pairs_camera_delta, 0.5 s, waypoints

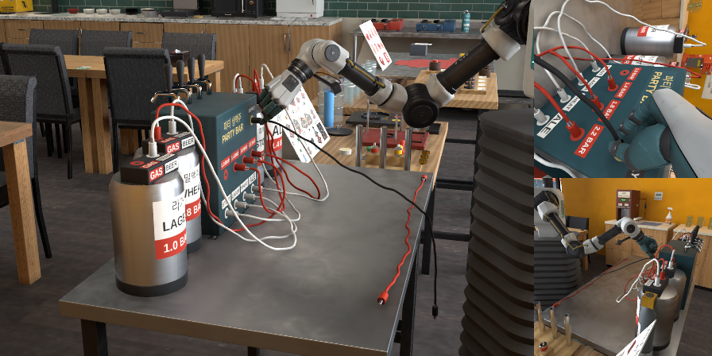R -8 -156 1801, -62 61 49, -27 42 -87, 0, tips 19 37 125, 17 54 126, 6 45 63, -10 42 56, -22 41 51. Base. Camera 630, 0 -95 -30

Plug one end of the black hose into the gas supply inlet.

position x=-9 y=-3 z=+5 rotation rx=+0.4 ry=+0.1 rz=+0.9 grip=+1 thumb thumb_x=-2 thumb_y=+19 thumb_z=-7 index index_x=+3 index_y=-19 index_z=-8 middle middle_x=+0 middle_y=+0 middle_z=+0 ring ring_x=+0 ring_y=+0 ring_z=+0 little little_x=+0 little_y=+0 little_z=+0 | base forward=+0 left=+0 turn_left=+0.0
